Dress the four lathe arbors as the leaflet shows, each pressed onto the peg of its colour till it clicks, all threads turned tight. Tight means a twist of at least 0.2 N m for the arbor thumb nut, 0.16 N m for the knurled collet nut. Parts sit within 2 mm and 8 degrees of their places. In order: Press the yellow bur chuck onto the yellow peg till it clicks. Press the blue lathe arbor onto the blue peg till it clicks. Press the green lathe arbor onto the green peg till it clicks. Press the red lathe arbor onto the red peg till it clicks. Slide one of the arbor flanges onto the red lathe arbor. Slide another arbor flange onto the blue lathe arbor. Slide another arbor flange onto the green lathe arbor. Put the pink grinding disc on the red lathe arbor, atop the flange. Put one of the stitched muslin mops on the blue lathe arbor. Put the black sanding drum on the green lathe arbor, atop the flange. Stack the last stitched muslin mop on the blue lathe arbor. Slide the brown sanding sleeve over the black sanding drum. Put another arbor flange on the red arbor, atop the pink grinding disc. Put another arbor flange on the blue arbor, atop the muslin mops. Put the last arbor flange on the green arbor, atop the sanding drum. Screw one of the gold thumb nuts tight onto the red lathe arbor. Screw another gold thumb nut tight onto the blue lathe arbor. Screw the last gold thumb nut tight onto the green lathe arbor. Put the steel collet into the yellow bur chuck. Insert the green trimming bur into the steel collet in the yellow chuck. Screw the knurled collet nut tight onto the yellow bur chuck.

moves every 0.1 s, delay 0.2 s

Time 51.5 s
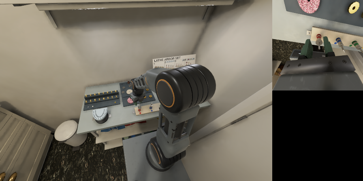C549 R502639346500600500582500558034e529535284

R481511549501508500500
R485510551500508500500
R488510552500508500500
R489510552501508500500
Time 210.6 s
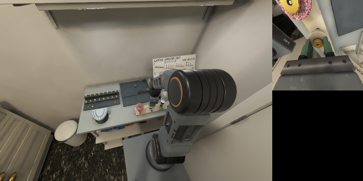C549 R531640343500600500492500600034e535534280

R500500500500443500500
R500499500500444500500
R500500500500448500500
R500500500500467500500
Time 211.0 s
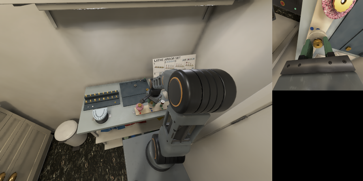C549 R531640343501600500420501561034e535534281

R500500500500487500500
hold
R501500500500500500466
hold
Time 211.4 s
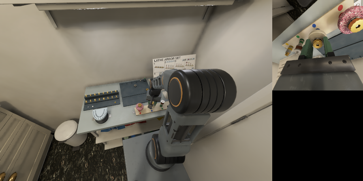C549 R531640343501600500401501514034e535534280

R500500500
hold
hold
hold
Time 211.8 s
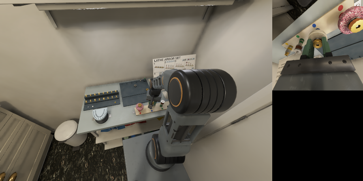C549 R531640343501600500401501514026e535534280

R500500500500504500500
R500500500500522500500
R500500500501542500500
R500500500501552500500
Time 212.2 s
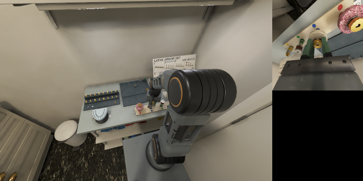C549 R531640343501600500402501520025e535534280

R501500500500553500500
R501500500500553500500
R501500500500554500500
R501500500500554500500
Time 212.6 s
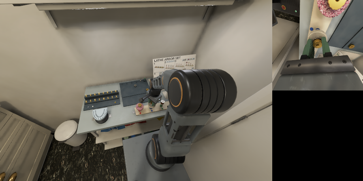C549 R531640343501600500442500581025e535534280

R501500500500554500500
R501500499500554500500
R501500499500554500500
R501500499500554500500
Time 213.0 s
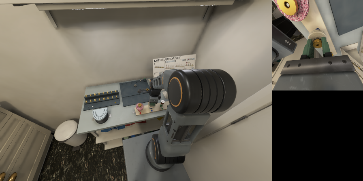C549 R531640343501600500517500598025e535534280

R501500499500554500500
R501500499500554500500
R501500499500554500500
R501500499500554500500
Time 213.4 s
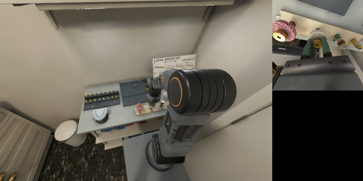C549 R531640344500600500583500556025e535534280

R500500499500553500500
R500500499500554500500
R500500499500554500500
R500500499500554500500
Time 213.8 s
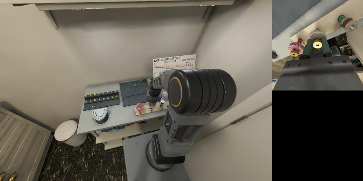C549 R531640344501600500598499481025e535534280

R500500499500554500500
R500500499500554500500
R500500499500553500500
R500500499500545500500
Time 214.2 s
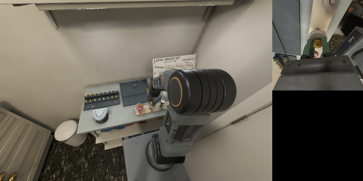C549 R531640344501600500555500417025e535534281

R501500499500534500500
R500500499500520500500
hold
hold
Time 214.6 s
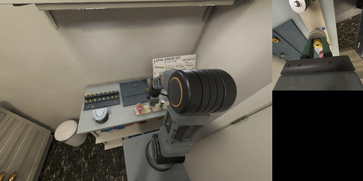C549 R531640343501600500501500400026e535534280

hold
R500500499500513500500
R500500499500523500500
R501500499500518500500
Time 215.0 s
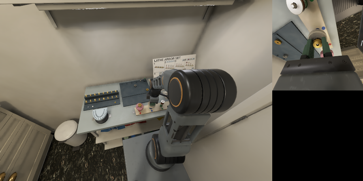C549 R531640343501600500496500400026e535534280

hold
hold
hold
R500500499500519500500
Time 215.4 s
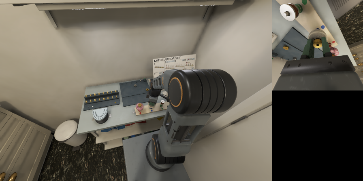C549 R531640343501600500476501403025e535534280

R500500499500537500500
R500500499500545500500
R500500500500546500500
R500500500500546501500
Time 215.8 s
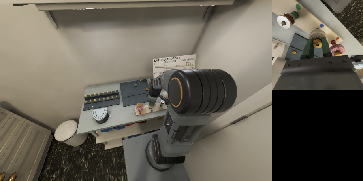C549 R531640343501600500445501417026e535534280

R500500500500543501510
R500500500500528500508
hold
hold
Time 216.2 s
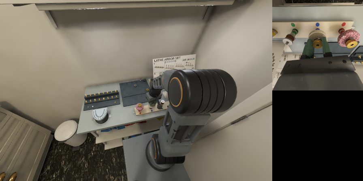C549 R531640343500600500406500465026e535534280

hold
hold
R500500500500497500500
R500500500500481500500
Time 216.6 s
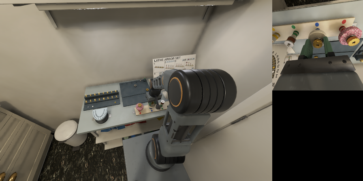C549 R531640343501600500405501468034e535534280

R500500500500463500500
R500500500500454500500
R500500500500453500500
R500500500500452500500
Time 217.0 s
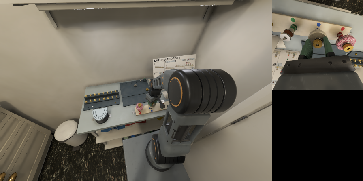C549 R531640343501600500417501444034e535534280

R500500500500452500500
R500500500500453500500
R500500500500453500500
R500500500500452500500
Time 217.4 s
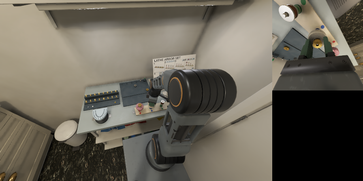C549 R531640343500600500473500404034e535534280

R500500500500452500500
R500500500500453500500
R500500500500456500500
R501500500500467500500
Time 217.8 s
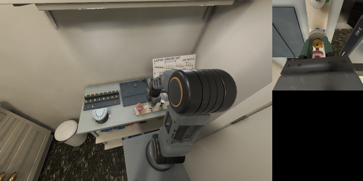C549 R531640343500600500550500413034e535534280

R501500500500482499500
R500500500500493499500
R499500500500498500500
hold
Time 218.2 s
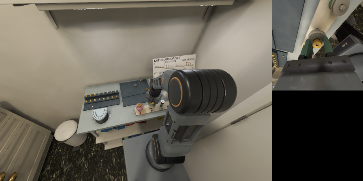C549 R531640343501600500579500439034e535534280

hold
R500486501
R500474504500498500500
R499478514500492500500
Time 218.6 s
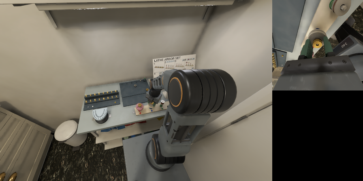C549 R531640343501600500581499441034e535534280

R499490526499487500500
R498503534499484500500
R498511535500482500500
R497515535501482500500
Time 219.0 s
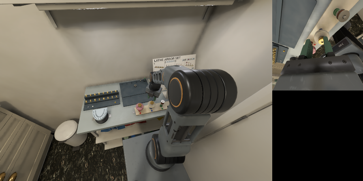C549 R531632351501600500588499452034e535534280

R497515535501482500500
R498515535500482500500
R498515535500482500500
R498515535500483500500
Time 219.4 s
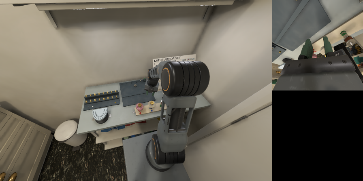C549 R529638366501600500597499477034e534538296

R497515535501483500500
R497515535501482500500
R498515535501482500500
R498515532500484500500
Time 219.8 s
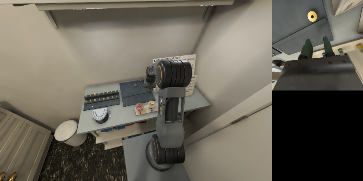C549 R528644381501600500600499503034e533546310

R499515526500487500500
R499510516501492500500
R500505506
hold
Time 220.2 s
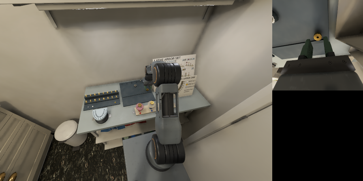C549 R527651394501600499597500525034e532555322

R500501500
R500500500500500500500
hold
R500501500
R499508500
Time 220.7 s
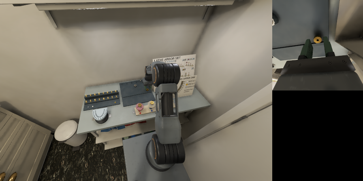C549 R527651394501600500597499526034e532557323

R499515500
R499516500
R500513500
R500507500
